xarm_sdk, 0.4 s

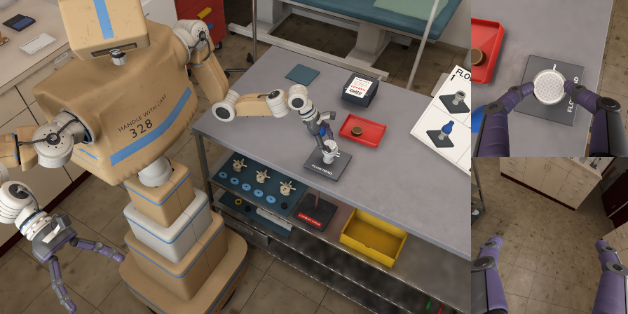R 356 -463 1251, 87 -2 -50, 17 -92 34, 126, tips 0 -74 146, 0 74 147. L 488 421 910, 52 16 -84, 29 -96 0, 37, tips 0 27 146, 0 -27 146. Base. Camera 837 -569 2042, -41 51 -76, 82 57 -6
right.set_servo_cartesian([355.9, -463.5, 1250.7, 145.5, -52.8, 39.2])
right.set_gripper_position(850)
right.move_thumb(0.0, -74.4, 146.1)
right.move_index(0.0, 73.6, 146.7)
left.set_servo_cartesian([487.9, 421.5, 910.4, 180.0, -32.8, 16.9])
left.set_gripper_position(248)
left.move_thumb(0.0, 26.5, 145.9)
left.move_index(0.0, -26.8, 146.4)
base.move(0.0, 0.0, 0.0)

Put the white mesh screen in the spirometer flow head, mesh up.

right.set_servo_cartesian([355.8, -463.4, 1250.7, 145.4, -52.8, 39.3])
left.set_servo_cartesian([491.3, 422.9, 907.0, 180.0, -32.8, 17.0])
left.set_gripper_position(149)
left.move_thumb(0.0, 15.9, 143.4)
left.move_index(0.0, -10.8, 141.9)
